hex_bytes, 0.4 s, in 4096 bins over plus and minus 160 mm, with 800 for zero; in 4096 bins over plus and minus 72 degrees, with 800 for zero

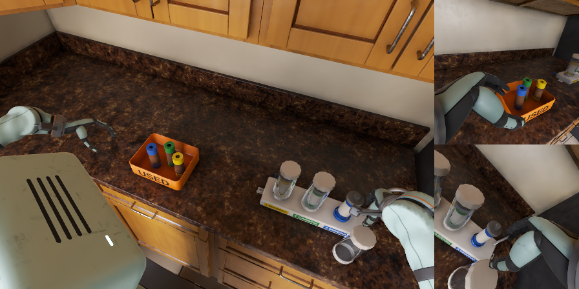R 378 588 274, 0 100 1, 49 -1 87, 49, tips 13 9 105, 18 71 106, 3 71 105. L -345 601 511, 65 66 -37, -50 1 -87, 56, tips 13 -5 104, 18 -74 105, 3 -73 105. Base. Camera 777, 1 77 64, 100 -1 0

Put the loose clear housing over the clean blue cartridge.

7636618F58078047D02A48007EF8018008167FF8008198007FF8047FE8008008004E1800800800800800800800800800800800800
